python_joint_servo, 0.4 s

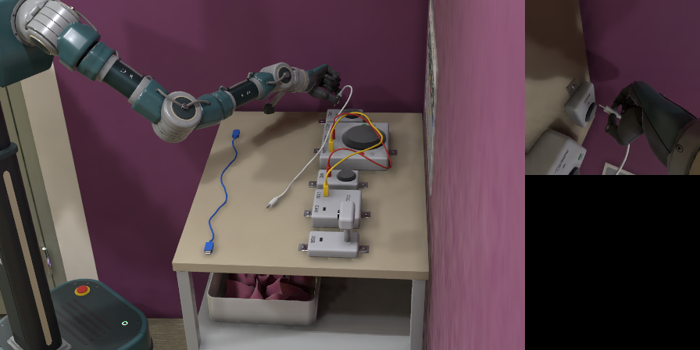R joints 30 44 -23 69 20 -25 -41, 704 -468 876, 53 -69 -50, 79 61 0, 0, tips 17 36 105, 19 56 107, 6 45 63, -10 43 56, -22 42 51. Torso joints 717. Base. Camera -860 -1865 1981, 56 63 -54, 72 -70 -6
arm.servo_j([0.517, 0.762, -0.407, 1.211, 0.352, -0.443, -0.707])
arm.gripper.move(0.000)
arm.move_thumb(0.017, 0.036, 0.105)
arm.move_index(0.019, 0.056, 0.107)
arm.move_middle(0.006, 0.045, 0.063)
arm.move_ring(-0.010, 0.043, 0.056)
arm.move_little(-0.022, 0.042, 0.051)
torso.move(0.717)
base.move(0.000, 0.000, 0.000)

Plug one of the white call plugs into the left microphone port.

arm.servo_j([0.461, 0.678, -0.313, 1.154, 0.142, -0.313, -0.702])
arm.move_thumb(0.021, 0.056, 0.093)
arm.move_index(0.024, 0.036, 0.092)
arm.move_ring(-0.011, 0.044, 0.055)
arm.move_little(-0.021, 0.042, 0.051)
